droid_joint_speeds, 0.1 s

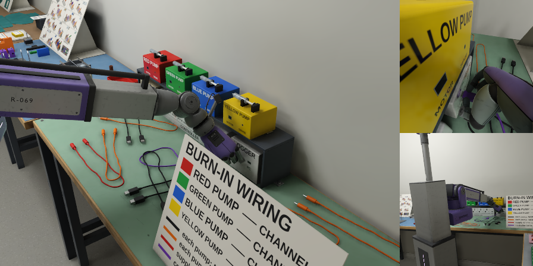R joints -12 74 144 -36 -46 112, 776 94 852, 44 31 -84, 37 -92 -14, 0, tips 16 35 105, 19 60 103, 7 32 70, -8 29 63, -18 30 56. Torso joints 704. Base. Camera 483 -861 1530, 16 84 -51, 98 -20 -1

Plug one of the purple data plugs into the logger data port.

[0.00, 0.00, 0.000, 0.00, 0.00, 0.00, 1.00, 0.000, 0.000, 0.000, 0.000, 0.000, 0.000, 0.000, 0.000, 0.000, 0.000, 0.000, 0.000, 0.000, 0.000, 0.000, 0.000, 0.000, 0.000, 0.00]
